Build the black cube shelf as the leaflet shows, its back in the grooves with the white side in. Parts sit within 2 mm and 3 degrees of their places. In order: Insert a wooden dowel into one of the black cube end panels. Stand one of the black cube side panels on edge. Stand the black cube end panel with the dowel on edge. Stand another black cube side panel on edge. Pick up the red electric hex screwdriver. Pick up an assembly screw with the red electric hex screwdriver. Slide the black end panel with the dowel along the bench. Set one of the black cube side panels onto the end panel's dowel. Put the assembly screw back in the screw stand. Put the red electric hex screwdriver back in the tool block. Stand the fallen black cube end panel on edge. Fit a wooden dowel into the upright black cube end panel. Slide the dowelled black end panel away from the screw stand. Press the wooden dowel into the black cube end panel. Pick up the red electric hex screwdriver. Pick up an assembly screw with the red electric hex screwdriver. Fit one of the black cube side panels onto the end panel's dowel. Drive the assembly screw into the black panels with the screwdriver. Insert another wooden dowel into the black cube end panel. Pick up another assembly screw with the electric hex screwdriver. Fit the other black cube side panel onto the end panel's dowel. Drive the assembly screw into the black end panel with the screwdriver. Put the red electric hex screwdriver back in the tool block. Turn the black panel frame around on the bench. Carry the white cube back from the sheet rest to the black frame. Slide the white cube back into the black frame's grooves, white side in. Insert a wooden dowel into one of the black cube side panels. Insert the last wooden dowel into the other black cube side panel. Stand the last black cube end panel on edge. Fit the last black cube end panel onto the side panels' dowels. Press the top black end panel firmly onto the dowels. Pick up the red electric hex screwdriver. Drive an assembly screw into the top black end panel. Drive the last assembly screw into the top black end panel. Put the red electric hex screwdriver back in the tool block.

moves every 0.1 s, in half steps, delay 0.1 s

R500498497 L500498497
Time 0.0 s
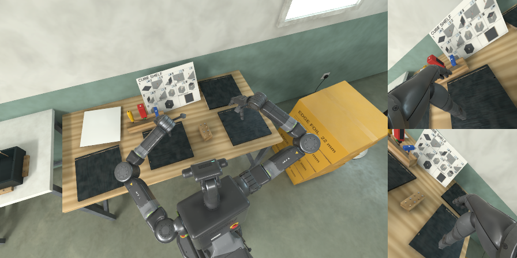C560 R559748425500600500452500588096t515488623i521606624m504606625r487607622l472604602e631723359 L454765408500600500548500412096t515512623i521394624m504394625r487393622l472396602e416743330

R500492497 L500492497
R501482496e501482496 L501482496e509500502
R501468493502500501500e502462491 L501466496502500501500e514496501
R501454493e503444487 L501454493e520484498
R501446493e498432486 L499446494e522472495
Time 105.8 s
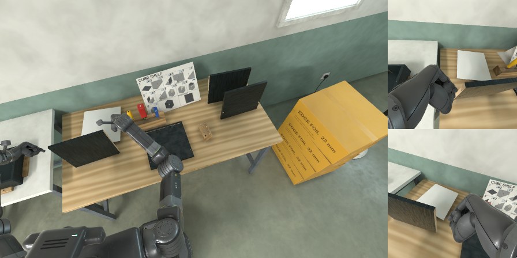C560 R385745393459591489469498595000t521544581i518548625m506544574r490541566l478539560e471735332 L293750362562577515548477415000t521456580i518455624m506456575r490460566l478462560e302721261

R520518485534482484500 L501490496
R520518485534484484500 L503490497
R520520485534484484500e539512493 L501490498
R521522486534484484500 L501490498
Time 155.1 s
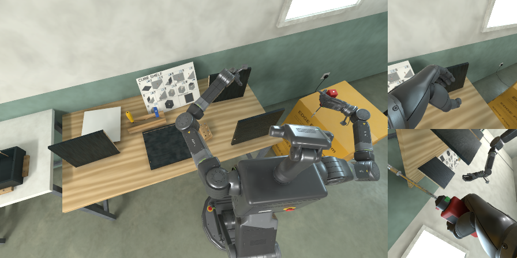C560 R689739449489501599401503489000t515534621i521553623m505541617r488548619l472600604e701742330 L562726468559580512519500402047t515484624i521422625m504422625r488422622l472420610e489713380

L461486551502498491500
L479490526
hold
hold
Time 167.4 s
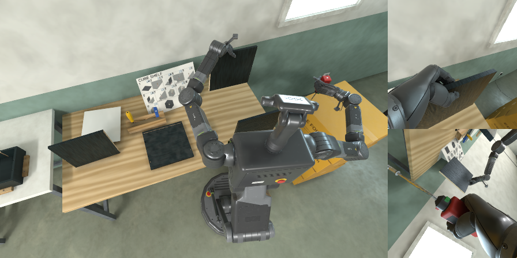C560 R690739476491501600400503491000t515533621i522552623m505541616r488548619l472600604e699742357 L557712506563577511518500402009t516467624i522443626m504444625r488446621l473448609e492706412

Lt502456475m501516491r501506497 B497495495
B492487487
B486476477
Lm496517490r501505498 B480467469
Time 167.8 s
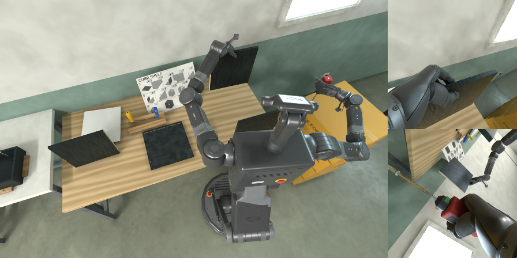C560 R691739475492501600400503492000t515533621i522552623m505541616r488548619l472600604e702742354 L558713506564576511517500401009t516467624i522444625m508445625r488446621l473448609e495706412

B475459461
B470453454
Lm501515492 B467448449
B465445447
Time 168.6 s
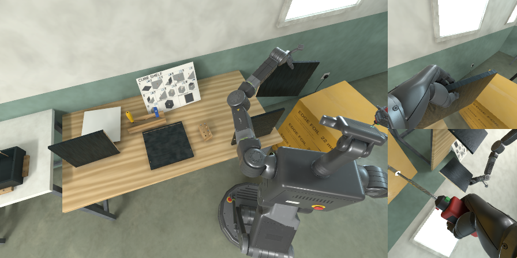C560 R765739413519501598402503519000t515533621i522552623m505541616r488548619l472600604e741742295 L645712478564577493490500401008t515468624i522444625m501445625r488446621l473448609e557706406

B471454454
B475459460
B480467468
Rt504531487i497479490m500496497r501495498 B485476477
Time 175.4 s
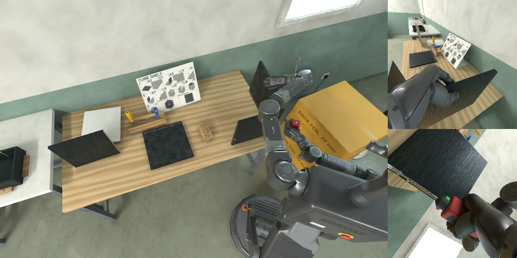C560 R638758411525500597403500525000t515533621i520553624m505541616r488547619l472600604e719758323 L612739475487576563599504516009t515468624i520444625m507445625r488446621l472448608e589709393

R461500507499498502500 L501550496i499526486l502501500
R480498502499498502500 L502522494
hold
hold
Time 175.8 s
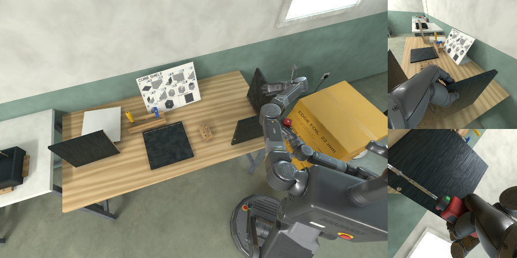C560 R629758414524500597403500524000t515533621i520553624m505541616r488547619l472600604e711759326 L612752475485576563598504519009t515468624i521444625m507445625r488446621l473448609e592715392

hold
hold
hold
Rt502531487i499476488r501498499
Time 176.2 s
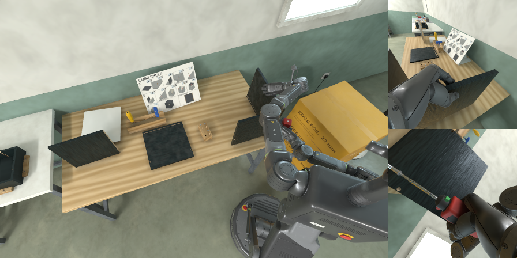C560 R629758414524500597403500524000t515533621i520553624m505541616r488547619l472600604e711759326 L612751475485576563598504519009t515468624i521444625m507445625r488446621l473448609e592715392

R503496497 L505490494
Lt503455475i498525486
hold
hold
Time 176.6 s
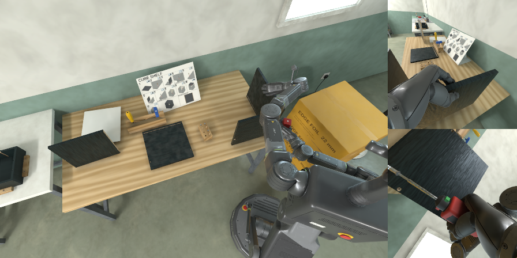C560 R629759414524500597403500524000t515534621i521553623m505541616r489548619l472600604e711759326 L612751475485576563598504519009t515468624i521444625m507445625r488446621l473448609e592714392

hold
hold
hold
hold
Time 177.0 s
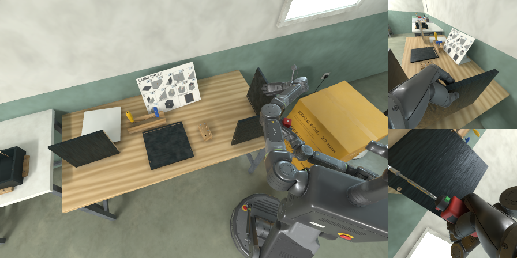C560 R629759414524500597403500524000t515534621i521553623m505541616r489548619l472600604e711759326 L612751475485576563598504519009t515468624i521444625m507445625r488446621l473448609e592714392

Lt504455475m498515491
hold
R500496500 L502492494501498498500
R501498506 L502494491
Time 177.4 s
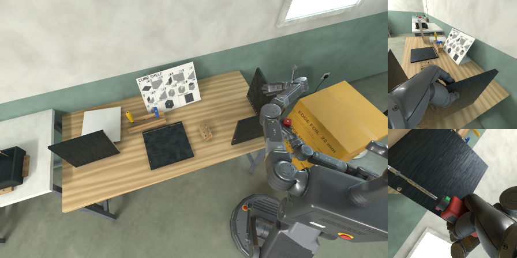C560 R629759414524500597403500524000t515534621i521553623m505541616r489548619l472600604e711759326 L612751475485576563598504519009t515468624i521444625m508445625r488446621l474448609e592714392

R497498513 L503496487500498497500
R496498517500500500500 L504496485500498497500
R495496519 L504498483500496497500
R496496517 L504500483
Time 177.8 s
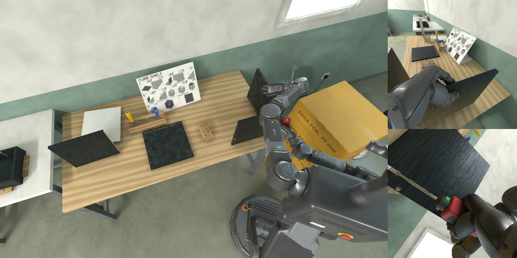C560 R629759416524500597403500524000t515534621i521553623m505541616r489548619l472600604e709758327 L613752474485577562598502521009t515468624i521444625m508445625r488446621l474448609e592715392

R497496513 L504502483498498499500
R495496509 L504500485
R498498506 L504500488
R499496504r500498499l499501499 L505500491
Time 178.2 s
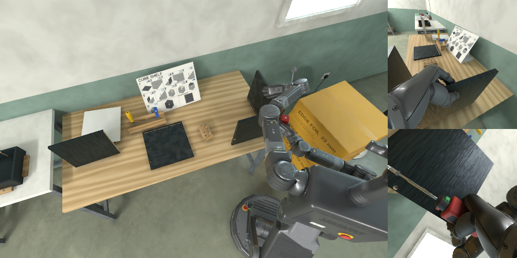C560 R628759420524500597403500524000t515534621i521553623m505541616r489548619l472600604e708757329 L613754471485577562597501522009t515468624i521444625m508445625r488446621l474448609e591716392

hold
hold
Rl501484506 Lt504455475i498524487m497516491l501502499
hold
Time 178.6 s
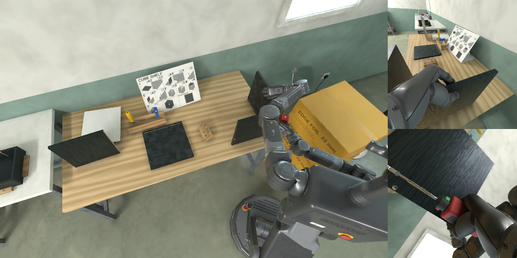C560 R627759421524500597403500524000t515534621i521553623m505541616r489548619l471601604e707757329 L613754471485577562597501522009t516468624i521444625m508445625r488446621l474448609e591717392

hold
Rt503531487i498476488l500499500
Rl500503499
hold
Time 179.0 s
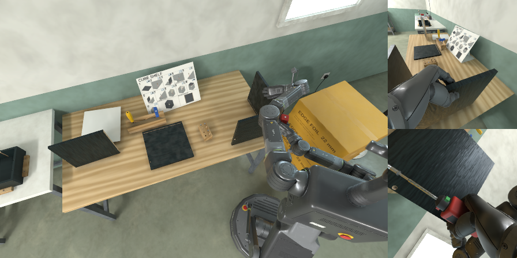C560 R627759421524500597403500524000t515533621i521553623m505541616r489548619l472586609e707757329 L613754471485577562597501522009t516468624i521444625m507445625r488446621l474449608e591717392

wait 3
Rt504532487m500497499r500499500
hold
L501492493501504498500
hold
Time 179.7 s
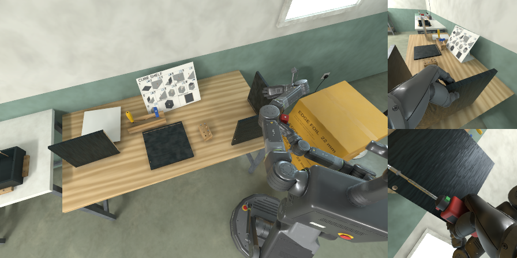C560 R628759421524500597403500524000t515533621i521553623m505541617r488549619l472589608e707757329 L614754471485577562597501522009t516468624i521444625m507445625r488447621l474449608e591717392

Ri498477489m500498498l499501500
Lt504455475i498525487m498517490r501505497l500501500
hold
Rm500498499l500501500 Lm499516491
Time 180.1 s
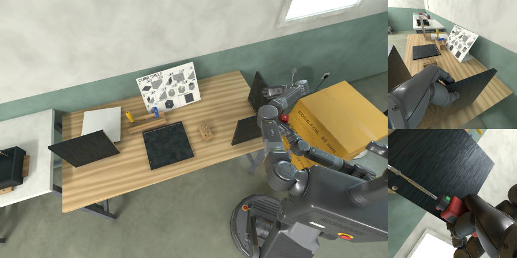C560 R627759421524500597403500524000t515533621i521553624m505541616r488549619l471591608e707757329 L613754471486577562598501521009t516468624i521444625m505445625r488447621l474449609e590717392

Li498524487m501514493r500504498
hold
Rt503531487r500499500l501502499 Lm500515492
Lm497518489
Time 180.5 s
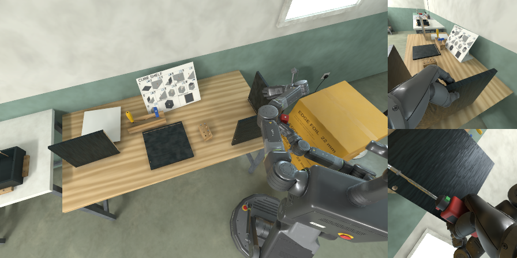C560 R628759421524500597403500524000t515533621i521553624m505541617r488549619l471592608e707757329 L614754470486577562598501521009t516468624i521444625m509445625r488447621l474449609e590717392

hold
Lm498517490
L501492493500502500500t505455475i498525487m501513493
hold
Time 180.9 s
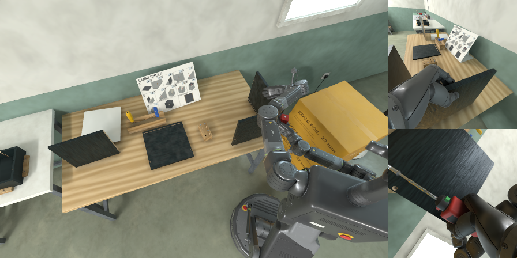C560 R628759421524500597403500524000t515533621i521553624m505541617r488549620l472594607e707757329 L613754471486577562598501520009t515468624i521444625m504445625r488447621l473449609e590717392

hold
Ri498477489m500499499l500499501 L502492494502500501500
L502492491
L503492490
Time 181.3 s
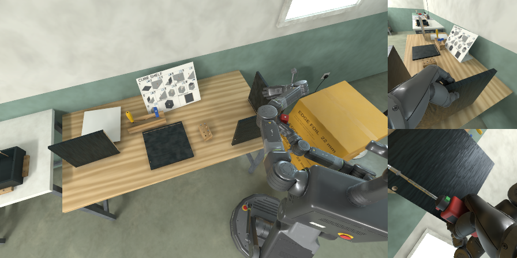C560 R627759421524500597403500524000t515533621i521553624m505541617r488549620l472594607e707757329 L613754470487577562598501520009t515468624i522444625m504445625r488447621l473449609e589717392

Rm500499500l500506497 L504492488
R501496498 L506492487
R500496500 L505492484
R499496502 L507494482
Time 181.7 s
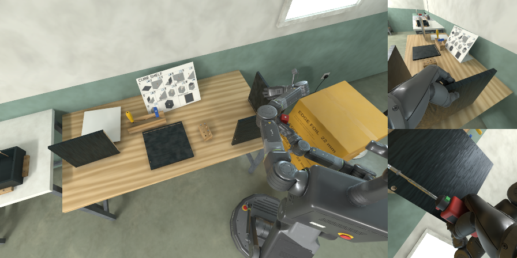C560 R628759421524500597403500524000t515533621i521553624m505541617r488549620l472596606e707757329 L614754469486577562598502520009t516468624i522444625m504445625r488447621l474449609e588717392

R499496502i498478490r500499500l499505498 L507494482
L507494482
R502496501i498481492l499505497 L507494482
R500496503r500498499l500506496 L508496481
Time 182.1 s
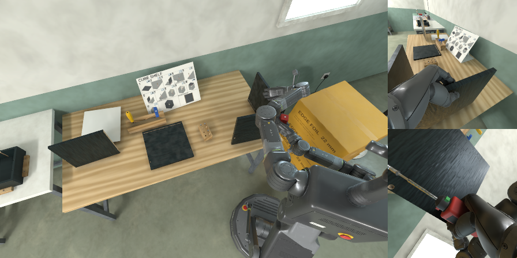C560 R627759421524500597403500524000t515533621i521552623m505541617r488550620l471600605e707757329 L614754468486577563598501520009t516468624i522444625m504445625r488447621l474449609e588718392

R499496504l500508495 L508498481
L508500481
R499496507 L509502479t501455475i497524487l499500500
R499496507t503532486i498483493m500496497r501496498l501494504 L510502478
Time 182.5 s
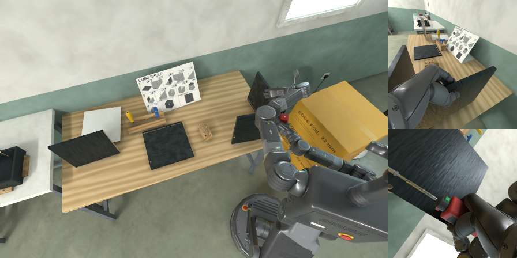C560 R627759421524500597403500524000t515533621i522550622m505541617r488550620l471608600e706757329 L614753466486576563598501520008t518468624i522443625m504445625r488447620l474450608e587718392

R499496507i498484494l500497502 L512504476
R501496508m500496497l501495503 L513506474496502499500t504454472i498526487
R500496510 L513508474
R501496508t504532487i499485495r500499500l499500500 L512506476
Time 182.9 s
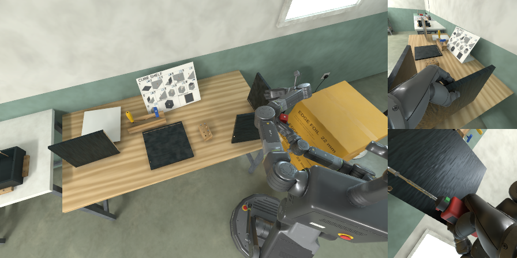C560 R627759422524500597403500524000t515533621i520549621m505541616r488548619l472602604e706757330 L615753464485576563598502521008t519467624i521442625m504445625r488447620l473450609e586718392

hold
Rt506536482i499483493m500503503l500497502
hold
hold
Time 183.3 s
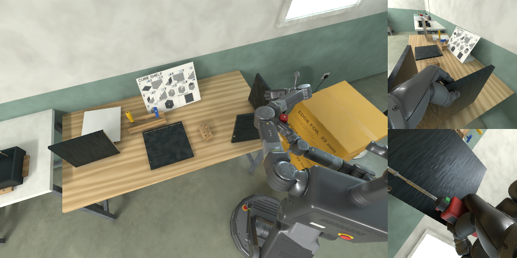C560 R627759422524500597403500524000t515533621i521548621m505541617r488548619l472601604e706757329 L615753463485576563598502520008t519466624i520442626m504445625r488447620l473450609e586719392

hold
L511502483
Le500498500
R505494507 L510502485
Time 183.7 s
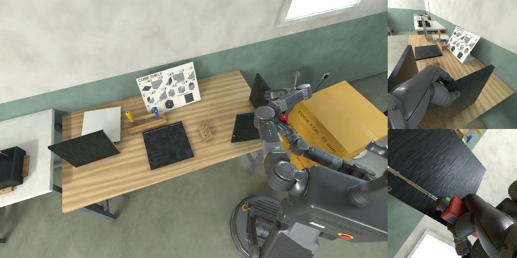C560 R626759422524500597403500524000t515534620i520548620m505543619r488548619l472600605e706757329 L615753464485576563598502520008t519466624i520442626m504445625r488447620l473450609e586719392

R506494502 L508500491
R507494498 L505500497
R508494493 L503498500
R503494493 L503496500
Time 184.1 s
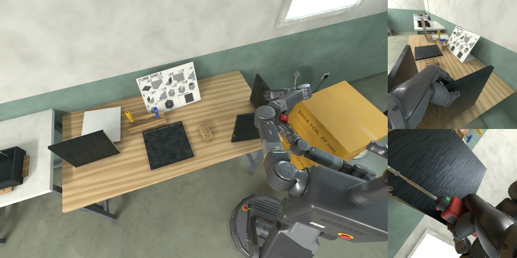C560 R627759421524500597403500524000t515534620i520550622m505543619r488548619l472599605e707757329 L615754464486577562598502520008t519466624i520442626m504445625r488448620l473450609e586718392

R502494494t505533484i499479490 L503494497
Ri499475487
hold
L501492496
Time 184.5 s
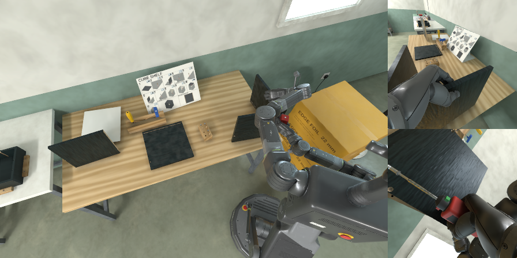C560 R628759421524500597403500524000t515535620i520552623m505543619r488548619l472599605e707757329 L615754465486577562598502520008t518466624i519442626m504445625r488448620l473450609e587718392

hold
R501496496
hold
hold
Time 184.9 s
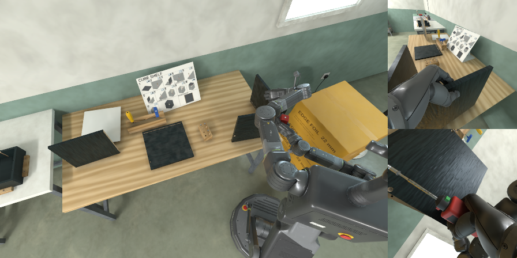C560 R628759421524500597403500524000t515535620i520552623m505543619r488548619l472599605e707757329 L615755465486577562598502520008t518466624i519442626m504445625r488448620l473450609e587718392

hold
R501496496 L504492495500502500500
R502496494t504532485i499475486 L507490498500504500500
L511490499500508503500
R503496493500498500500 L513490500500510503500
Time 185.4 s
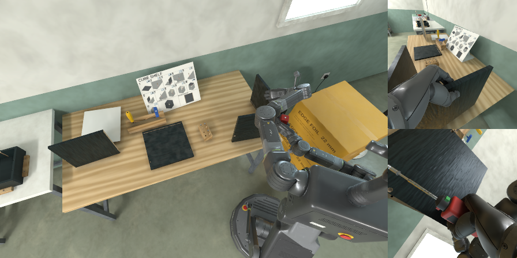C560 R628759421524500597403500524000t515535620i520551622m505543619r488548619l472599605e707757329 L616754465487578562598502518008t518466624i519442626m504445625r488448620l473450609e587718392

R508496493500494500500i499477488r500499500 L513492500500510503500
R511498493500492500500 L511492499500508503500
R513498497499490502500e526486503 L510492498500506503500
R513498497499488502500t504532486i499476487r500498499 L510492498500506503500
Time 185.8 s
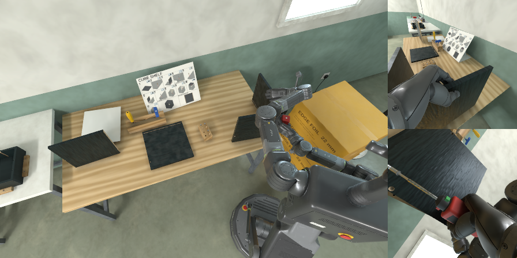C560 R629759420520500598402500520000t515535620i520551622m505543619r488549620l472599605e709757328 L618754466489577563599504512008t518466624i519442626m504445625r488448620l473450609e587718392

R516498503500488500500 L507494495499506502500
R511498499498488499500 L508494496500506503500t505456473i500528486r500503499
R513498497497488500500 L508492496500506503500
R513496497499488502500 L511492496500506503500
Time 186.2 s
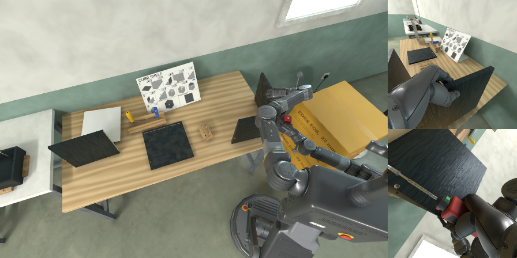C560 R630760420512500599401500512000t515535620i520551622m505543619r488548620l472599605e714755328 L619754466490577563599507508008t519465624i520441626m504445625r488447620l473449609e587718392

R514498498499488502500 L513492497499506502500
R511498499500490500500 L513492497499508502500
R508498499 L511492499500508503500
R504496501500496500500 L511490499500510503500
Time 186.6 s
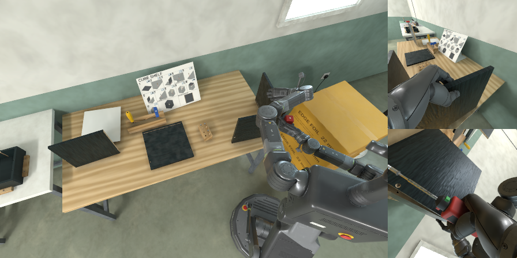C560 R632760421505500600400500505000t515535620i520551622m505543619r488548620l472599605e718754327 L621754467491578562600508503008t519465624i520441626m504445625r487447620l473449609e588717392

L511490499500508503500
R502494501 L510490498500508503500
R501496498i499475486r501499500l499500500
hold
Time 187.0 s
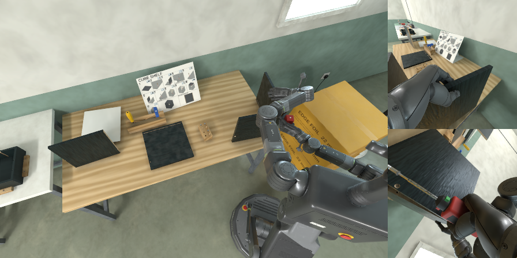C560 R632760421504500600400500504000t515535620i520551622m505543619r488548620l472599605e719754327 L623754467493578562599510499008t519466624i520441626m504445625r488448620l473449609e588717392

L501492496
Rt505534483i499481491r500497499l501500500 Lt500454473i499525487r501504498
hold
hold
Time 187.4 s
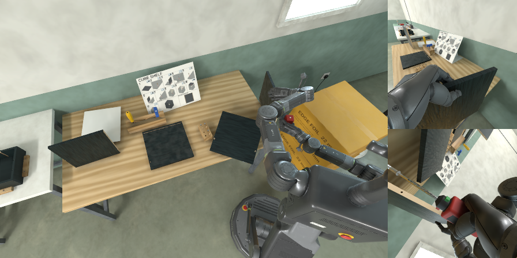C560 R632760421504500600400500504000t515535619i521552622m505543619r488549620l472599605e719754327 L623754467493578562599511498007t523467624i520444625m504446624r488449620l473449609e588717392

Rt505532485i499478490l500499501
Lt499455473i499526486r500502500
Ri499477489l500497501
Ri499475488l500497501
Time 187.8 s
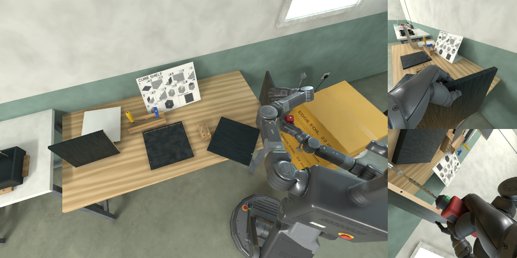C560 R632760421504500600400500504000t516535619i520553623m505543619r488548620l472598606e719754327 L623754467493578562599511498007t523467624i520444625m504446624r488449620l473449609e588717392

Ri499475487l500497501
Rt503533485l499497501 Lr500503499
hold
hold
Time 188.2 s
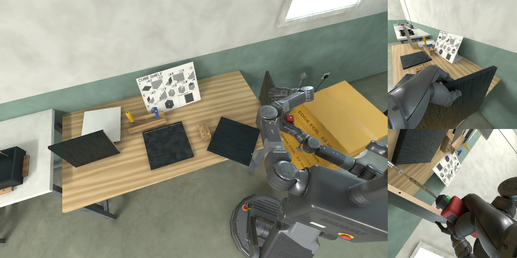C560 R632760421504500600400500504000t517535620i521552623m505543619r488547620l472591609e719754327 L623754467493578562599511498007t523466624i520443625m504446624r488449620l473449609e588717392

hold
hold
R502494494 L498476509
R503490493t502533484l500503499 L488464524
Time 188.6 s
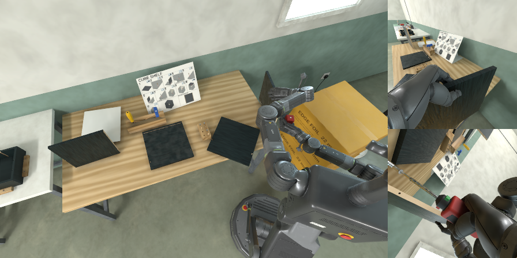C560 R632760421504500600400500504000t517535620i521552623m505543619r488547620l472590609e719754327 L623754467493578562599511498007t523466624i520444625m504447624r487450620l473449609e588717392

R504486488 L464456535502500501500e492472507
R504484485 L439464538e474476507
R504484483 L416478535500498503500e458486505
R504484485t502533485i499477489r500499500l501501500 L406488530500498503500t497456474i500527486r501503499e450496501
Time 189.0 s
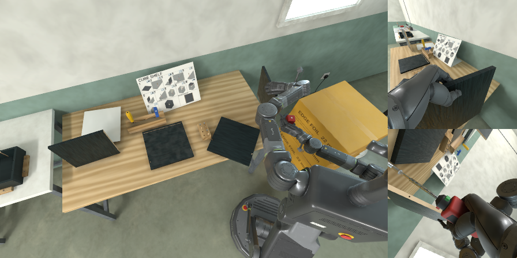C560 R633758420504500600400500504000t516535620i521552623m505543619r488547620l471593608e720753328 L615749475492578562599512498006t524466624i520443625m504447624r487450620l473449609e587713392

R504484485 L405496526501500506500e449500500
R505484484l501502499 L406494524e447498499
R508484483i499476488l500498501 L407494523502500504500e448494497
R507484485 L407492523502500504500e454498496
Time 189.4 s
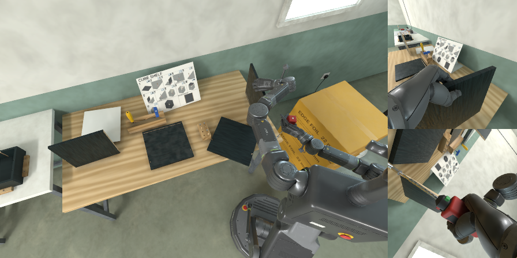C560 R634756417504500600400500504000t515535620i520553623m505543619r488548620l472595607e722751328 L596749481489578562599515498006t523466624i520443625m504447624r488450620l473449609e576713392

R507484485l500504498 L406494524501498506500e461496494
R504482485l500502499 L407494523501498506500e465500492
R506484487 L420494520e472498493
R503486487 L437494514e478498495
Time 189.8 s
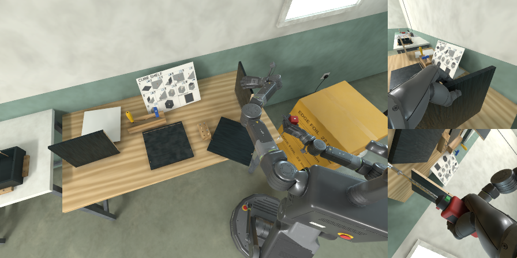C560 R635753415504500600400500504000t516535620i521553623m505543619r488548620l472595607e725750328 L578750486486578561598518499006t523466624i520443625m504447624r488450620l473449609e568712391

L464492507502500501500e490496500
hold
hold
hold
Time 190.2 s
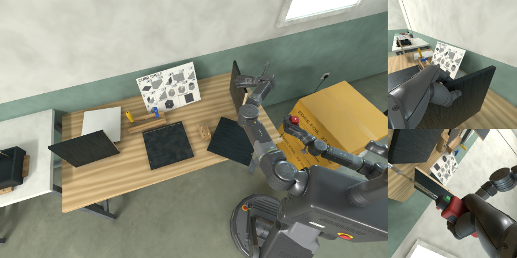C560 R635753414504500600400500504000t516535620i521552623m505543619r488548620l472594607e726749327 L571750489485577562598519499006t523466624i520443625m504447624r488450621l473449609e564712390

hold
hold
Rt503532486
B507502500
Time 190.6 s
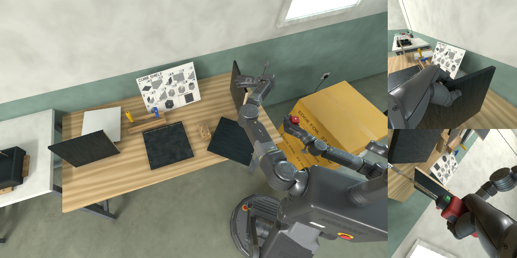C560 R635752414504500600400500504000t516535620i521552623m505543619r488548620l472594607e726749328 L571750489485577562598519499006t523466624i519443625m504447624r488450620l473449609e564712390

B518505501
B532509501
Lt496456474i500527485 B543511501
B551513501
